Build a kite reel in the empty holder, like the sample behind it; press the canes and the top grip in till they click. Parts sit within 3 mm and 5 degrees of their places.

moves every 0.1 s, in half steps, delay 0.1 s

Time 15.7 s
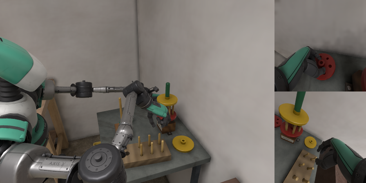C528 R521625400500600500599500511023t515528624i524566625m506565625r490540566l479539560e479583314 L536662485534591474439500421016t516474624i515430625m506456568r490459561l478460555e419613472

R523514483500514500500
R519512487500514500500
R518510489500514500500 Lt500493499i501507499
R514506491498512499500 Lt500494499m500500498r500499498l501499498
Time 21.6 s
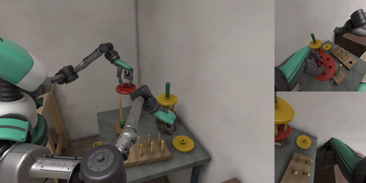C528 R527629396500600499600500496010t515529624i515564626m506544575r490540566l478539560e479585314 L482597452496591458401500511010t515469624i515434625m506455563r490457556l478458551e391599497

hold
L497496497500502500500
hold
hold
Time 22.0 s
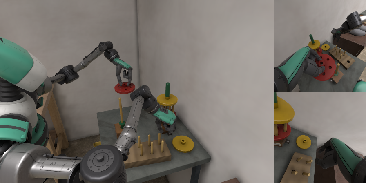C528 R527629396500600499600500496010t515529624i515564626m506544575r490540566l478539560e479585314 L481596451495591458401500513010t515469624i515434625m506455563r490457556l478458551e391599497

hold
hold
hold
L501498498
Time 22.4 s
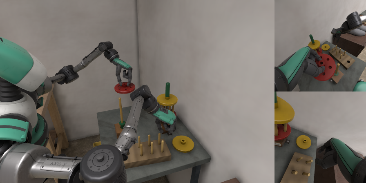C528 R527629396500600499600500496010t515529624i515564626m506544575r490540566l478539560e479585314 L481596451495591458401500513010t515469624i515434625m506455563r490457556l478458551e391599497

hold
hold
hold
L495498490500498500500
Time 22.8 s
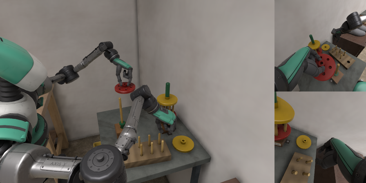C528 R527629396500600499600500496010t515529624i515564626m506544575r490540566l478539560e479585314 L481596451495591458401500513010t515469624i515434625m506455563r490457556l478458551e391599497

L491500476t503484495
L485500460500496500500
L479500448500494500500
L479500442498494499500
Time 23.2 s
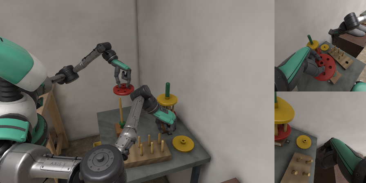C528 R527629396500600499600500496010t515529624i515564626m506544575r490540566l478539560e479585314 L479596445496591458401500510010t516469624i515434625m506455563r490457556l478458551e391599497

L479502445498496499500
L483502456499496502500
L488502471e502494501
L493508483
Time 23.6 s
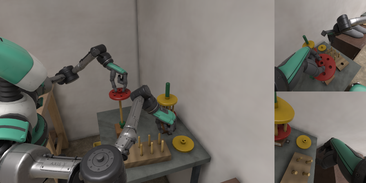C528 R527629396500600499600500496010t515529624i515564626m506544575r490540566l478539560e479585314 L475597435497590457400500507010t516469624i515434625m506455563r490457556l478458551e391599497

L497518495
L500522500
L499522502
L500514500
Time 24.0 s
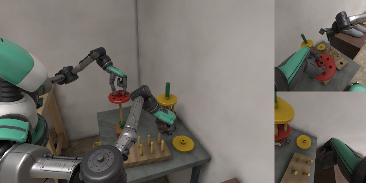C528 R527629396500600499600500496010t515529624i515564626m506544575r490540566l478539560e479585314 L475601434497590457400500507010t516469624i515434625m506455563r490457556l478458551e390600498

L500504500
hold
hold
L500512500
L500530500
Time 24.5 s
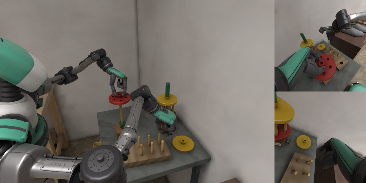C528 R527629396500600499600500496010t515529624i515564626m506544575r490540566l478539560e479585314 L475602434497590457400500507010t516469624i515434625m506455563r490457556l478458551e389601498

L499550502
L500562500500502497500
L500568500
L500570500
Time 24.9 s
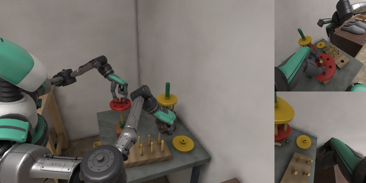C528 R527629396500600499600500496010t515529624i515564626m506544575r490540566l478539560e479585314 L475613434497590457400501508010t516469624i515434625m506455563r490457556l478458551e386604498

L499570502
L499570502
L499568502
L500564500500502497500e482514500
